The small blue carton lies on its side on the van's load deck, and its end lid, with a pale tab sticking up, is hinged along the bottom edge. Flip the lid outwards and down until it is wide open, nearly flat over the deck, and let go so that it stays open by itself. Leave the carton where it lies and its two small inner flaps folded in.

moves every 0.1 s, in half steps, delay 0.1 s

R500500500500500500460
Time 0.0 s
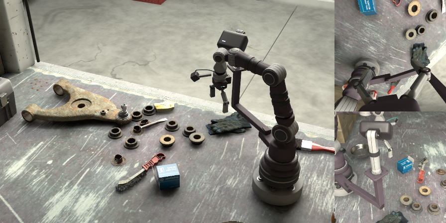C535 R539730592500600500467500594092e576684563

R487510492499502503460
R469524477499502506460
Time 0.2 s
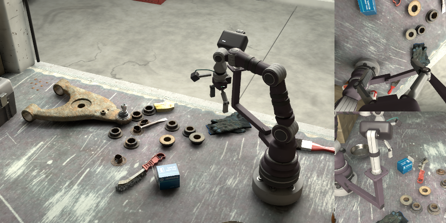C535 R538730592500600500467500595089e576684563

R444544458498504508460
R424560442497506509460
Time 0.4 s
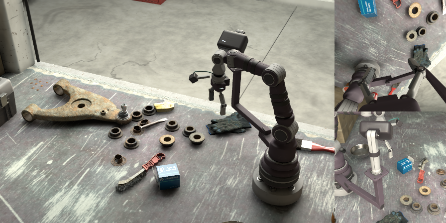C535 R535732590498600500468500595074e575684562

R411570434496508512460
R405576428495508515460
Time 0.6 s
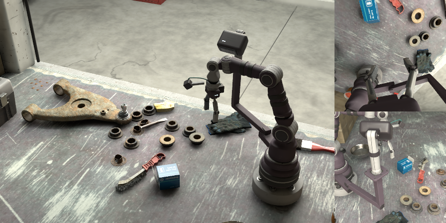C535 R528738585496600499470500595056e572685562

R401576426495508515460
R400578424495508515460
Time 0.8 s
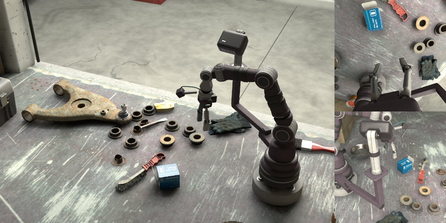C535 R519745578491600498473500596033e568687562

R400578424495510515462
R401578426495510515500
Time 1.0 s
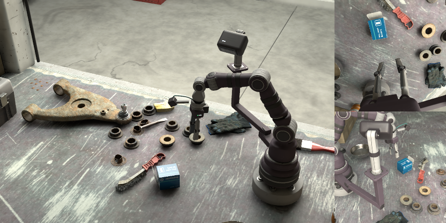C535 R513750573488599497474500597019e563689562

R401578426497510517500
R399578425495508518500
